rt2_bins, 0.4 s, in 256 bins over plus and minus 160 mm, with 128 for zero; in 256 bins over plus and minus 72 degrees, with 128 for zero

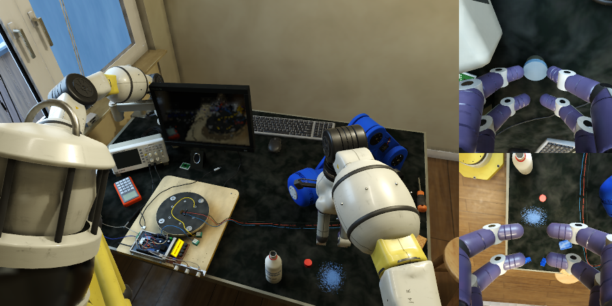R 739 107 272, 0 0 -100, 67 75 0, 37, tips 29 -31 211, 29 31 211, -29 32 211, -29 -32 211. L 623 1043 46, 21 -12 -97, 49 87 0, 41, tips 29 33 235, 29 -34 235, -29 -23 231, -29 22 232. Camera 223 -358 1202, 31 67 -67, 86 -49 -10

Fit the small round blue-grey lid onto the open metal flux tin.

0 128 128 128 128 128 128 208 128 128 128 128 128 128 128 128 128 128 128 128 126 130 128 128 128 128 221 128 128 128 128 128 128 128 128 128 128 128 128
